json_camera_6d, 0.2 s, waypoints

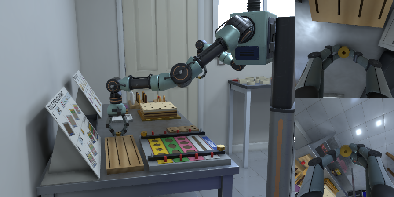R 394 -170 2161, -2 97 23, 98 6 -18, 21, tips 0 -19 145, 12 19 147, -12 19 146. L -146 165 1391, 4 98 19, -98 8 -19, 21, tips 0 19 145, 12 -19 147, -12 -19 146. Base. Camera 450, -3 -98 -20
{"right": {"position": [0.394, -0.170, 2.161], "rotation": [0.184, -0.220, 0.958, 0.983, 0.058, -0.175], "gripper": 0.021, "thumb": [0.000, -0.019, 0.145], "index": [0.012, 0.019, 0.147], "middle": [-0.012, 0.019, 0.146]}, "left": {"position": [-0.146, 0.165, 1.391], "rotation": [0.203, 0.182, -0.962, -0.978, 0.078, -0.192], "gripper": 0.021, "thumb": [0.000, 0.019, 0.145], "index": [0.012, -0.019, 0.147], "middle": [-0.012, -0.019, 0.146]}, "base": [0.000, 0.000, 0.000]}

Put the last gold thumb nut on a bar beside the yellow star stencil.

{"right": {"position": [0.394, -0.170, 2.161], "rotation": [0.184, -0.220, 0.958, 0.983, 0.058, -0.175], "gripper": 0.006, "thumb": [0.000, -0.005, 0.140], "index": [0.012, 0.007, 0.143], "middle": [-0.012, 0.008, 0.142]}, "left": {"position": [-0.146, 0.165, 1.391], "rotation": [0.203, 0.182, -0.962, -0.978, 0.078, -0.192], "gripper": 0.006, "thumb": [0.000, 0.009, 0.141], "index": [0.012, -0.011, 0.144], "middle": [-0.012, -0.012, 0.144]}, "base": [0.000, 0.000, 0.000]}
